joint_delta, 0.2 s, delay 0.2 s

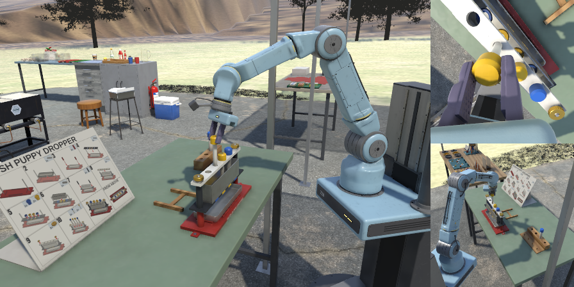R joints -5 23 -9 92 2 56 128, 626 13 262, 31 14 -94, 42 -91 1, 27. Torso joints 515. Camera 798 1012 596, -17 -93 -33, -98 19 -2

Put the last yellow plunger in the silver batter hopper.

R508534511560561392493492
